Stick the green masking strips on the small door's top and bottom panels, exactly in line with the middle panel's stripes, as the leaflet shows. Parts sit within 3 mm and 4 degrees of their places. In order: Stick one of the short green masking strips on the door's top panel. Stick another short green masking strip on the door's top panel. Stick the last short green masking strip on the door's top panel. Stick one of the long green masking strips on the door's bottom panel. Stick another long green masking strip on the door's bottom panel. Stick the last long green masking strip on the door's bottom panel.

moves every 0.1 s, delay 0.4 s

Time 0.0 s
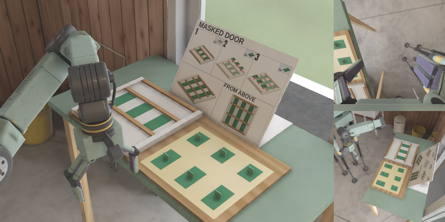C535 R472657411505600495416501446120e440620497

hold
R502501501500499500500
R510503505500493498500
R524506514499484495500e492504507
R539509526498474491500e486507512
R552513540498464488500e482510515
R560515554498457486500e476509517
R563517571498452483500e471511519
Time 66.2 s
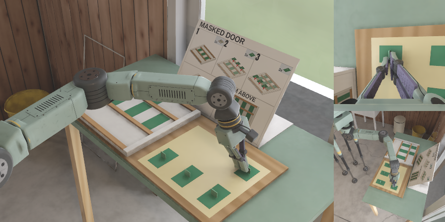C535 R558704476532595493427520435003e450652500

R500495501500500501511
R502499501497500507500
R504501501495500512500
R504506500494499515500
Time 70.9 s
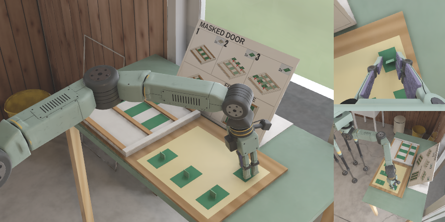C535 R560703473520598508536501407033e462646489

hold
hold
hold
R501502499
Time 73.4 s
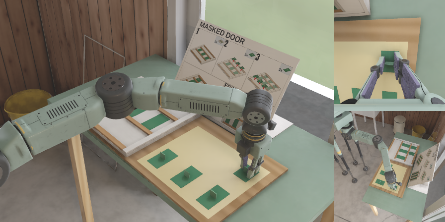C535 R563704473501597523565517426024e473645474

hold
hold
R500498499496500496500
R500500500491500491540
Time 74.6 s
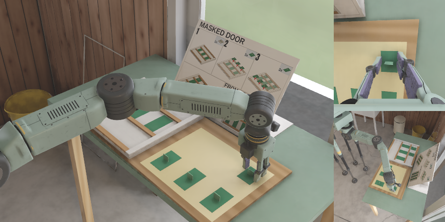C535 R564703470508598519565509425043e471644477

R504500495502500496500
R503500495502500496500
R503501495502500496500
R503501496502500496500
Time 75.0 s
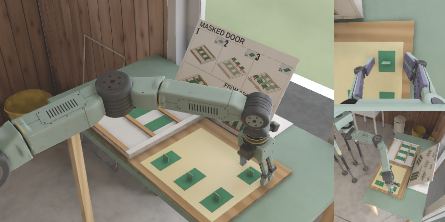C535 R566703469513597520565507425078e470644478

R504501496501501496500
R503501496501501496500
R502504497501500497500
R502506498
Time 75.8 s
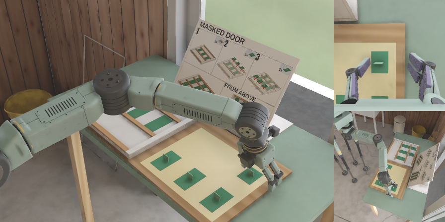C535 R568704465523594525565504424094e469643480

hold
hold
hold
R500501500
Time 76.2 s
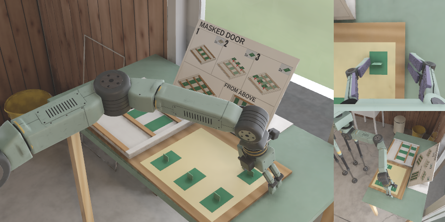C535 R568706465523594525565504424094e469644480

R500502500500501500479
hold
hold
hold
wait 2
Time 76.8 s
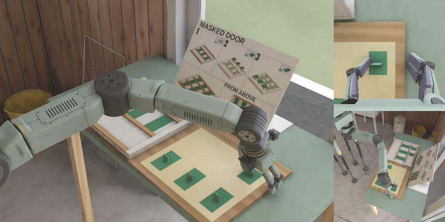C535 R568706465524594525565504424090e469644480

hold
hold
hold
hold
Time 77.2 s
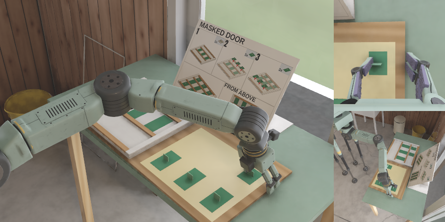C535 R568706465524594525565504424081e469644480

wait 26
R501500500501500500500
hold
hold
hold
hold
hold
hold
hold
hold
hold
hold
hold
hold
hold
hold
hold
hold
hold
hold
hold
R505498495507500505500
R508496491513500510500
R508494490512501509500
R504497494508501505493
hold
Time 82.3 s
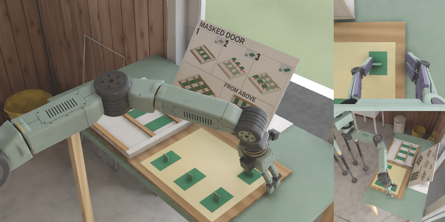C535 R569706465524594525565503424081e469644480

R500500501
hold
hold
hold
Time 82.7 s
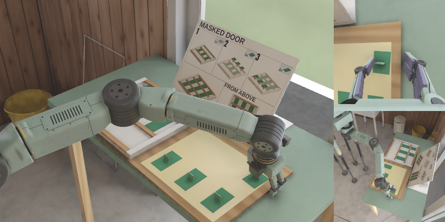C535 R571705462515592535564518425073e476644468

hold
R500501501
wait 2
R499497501501501495500
R498491502502502489465
R491481503503503485500e477485534
R484476502504504485500
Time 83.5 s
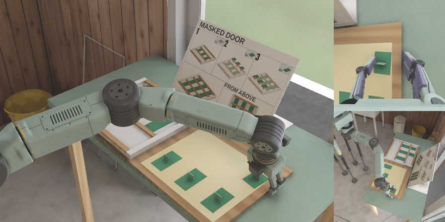C535 R571705462515592536564519425069e476644468

R483479501504504486500
R486488500503504486500
R490494500502503486500
R491496500502503487500
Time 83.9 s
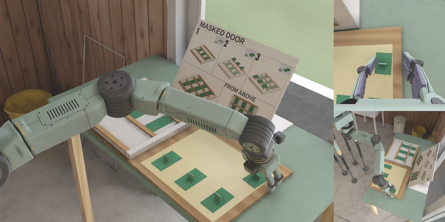C535 R570702463527588538564513424061e470640476

R495498499502502492500
R497500500501501497500
hold
hold
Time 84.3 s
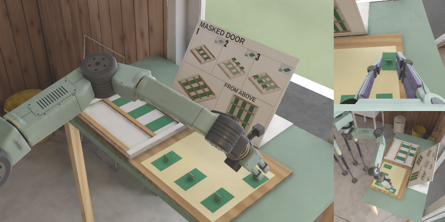C535 R564695463545580540562505421034e460634488

hold
hold
hold
R507513505
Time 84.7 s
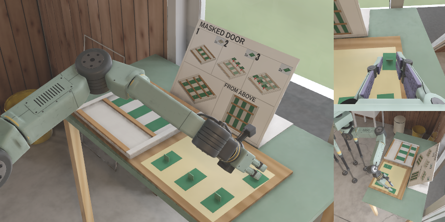C535 R562695463554574540560500420034e457634491

R513525509
R512524508
R507512504
hold
hold
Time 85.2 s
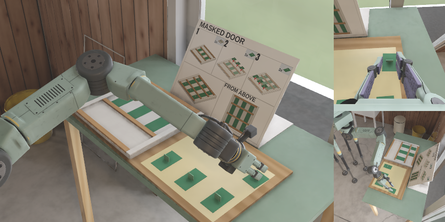C535 R564698464553574540560500420034e457635490

hold
R500500500500500500466
hold
hold
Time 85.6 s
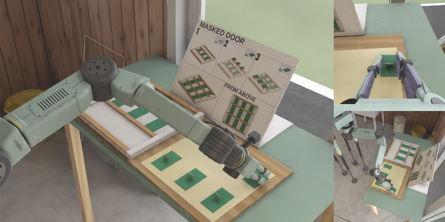C535 R566703466553574540560500420034e459639490

hold
hold
hold
hold
hold
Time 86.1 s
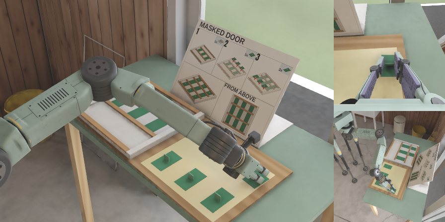C535 R566703466553574540560500420022e459639490

hold
hold
R500499500
R500497500
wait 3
R506494493513500509500
R511490486523500517500
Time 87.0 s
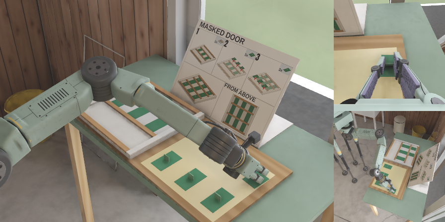C535 R566703466553574540560500420021e459639490

R511490485520501514500
hold
R501493498503501500500
R498498504
hold
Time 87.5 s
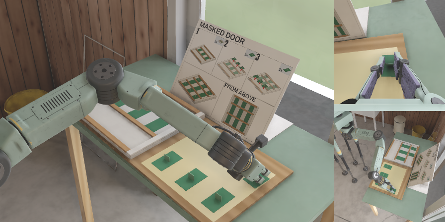C535 R567702465547574548560513421023e467637481

R500502499500500500540
R501503497499500500540
R502502495499501500540
R502500497499501500540
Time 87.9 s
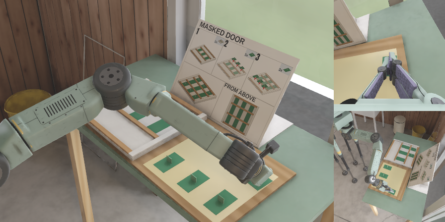C535 R569700462541571556558527423000e470636476

R501498498497500501540
R500496499492497503540
R501494499488496505540
R503491500486495506539
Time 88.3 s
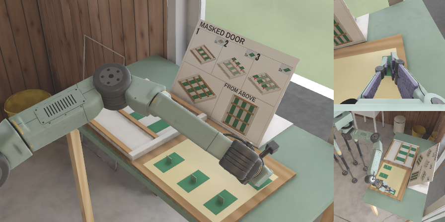C535 R569700461541572556558527423007e470637476

R505493500486495506500
R506501500485495506500
R505509500486495505500
R503509500486495505500
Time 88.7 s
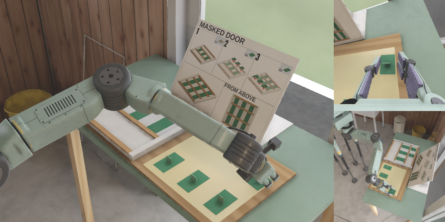C535 R570699460539577551558523422043e470637476

R501506499489496504500
R500502500494498502500
hold
R500500500500500500500
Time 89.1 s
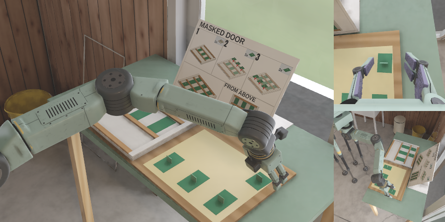C535 R572698460527590535563511423078e472640474

hold
hold
hold
hold
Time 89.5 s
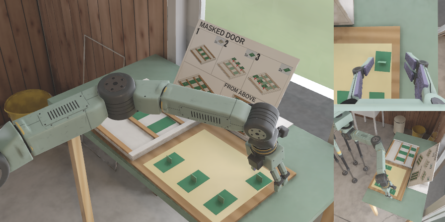C535 R572700460523594526565505424078e473643474

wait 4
R500506500
R499513501
R499514501
R500510501
R500505500
R500503500500500500475
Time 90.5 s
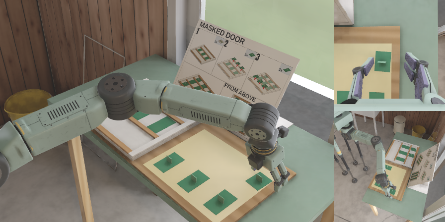C535 R572700460523594526565505425078e473643474

hold
hold
R500500500500500501500
R501500499
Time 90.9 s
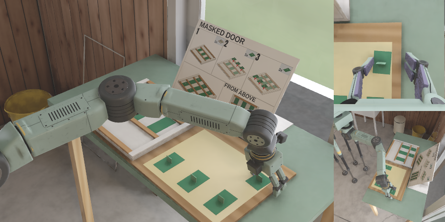C535 R572705461523594526565505425078e473645474

hold
hold
R501500499501501500500
hold
